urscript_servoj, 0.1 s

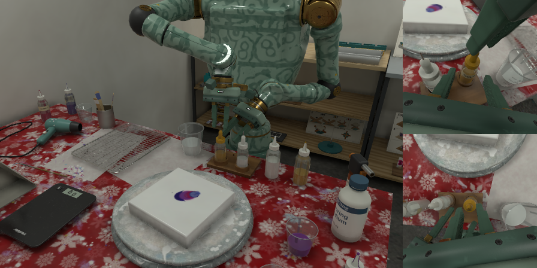R joints 94 8 -112 110 -141 84 73, 384 24 159, 27 7 -96, 23 -97 -1, 25. L joints -16 12 -31 128 11 -57 18, 353 49 106, 70 -42 -58, -51 -86 0, 54. Torso joints 364. Base. Camera 1235 415 623, -78 -42 -47, -47 88 -2
servoj([1.6392, 0.1373, -1.9581, 1.9276, -2.4666, 1.4609, 1.2803]) # right
rq_move(197) # right
servoj([-0.2719, 0.2084, -0.5464, 2.2319, 0.2004, -1.0033, 0.3179]) # left
rq_move(130) # left
set_torso([0.364])
set_base([0.000, 0.000, 0.0000])

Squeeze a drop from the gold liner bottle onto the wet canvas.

servoj([1.7047, 0.2409, -1.8815, 1.9984, -2.3760, 1.5137, 1.2917]) # right
servoj([-0.2151, 0.1920, -0.5579, 2.1131, 0.1888, -0.9288, 0.3014]) # left
